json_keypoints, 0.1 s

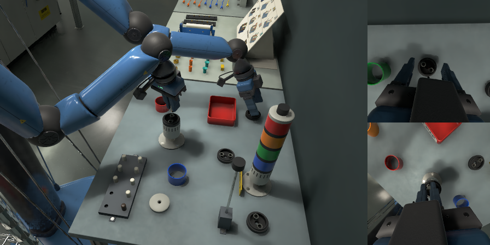R 465 80 963, 14 22 -96, 84 -54 0, 11. L 752 217 874, 46 -14 -88, -29 -96 0, 68. Base. Camera 544 -560 1503, -5 72 -69, 100 9 2
{"right": {"points": [447.8, 53.9, 1078.8, 451.7, 88.9, 963.0, 478.0, 72.0, 963.0]}, "left": {"points": [696.9, 233.2, 979.6, 739.4, 174.5, 874.4, 764.8, 258.6, 874.4]}, "base": [0.0, 0.0, 0.000]}

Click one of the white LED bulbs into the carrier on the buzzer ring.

{"right": {"points": [447.1, 53.7, 1078.4, 455.7, 85.6, 962.6, 472.5, 74.8, 962.6]}, "left": {"points": [697.8, 233.5, 977.4, 739.8, 174.4, 872.2, 766.1, 258.3, 872.2]}, "base": [0.1, -0.2, 0.000]}
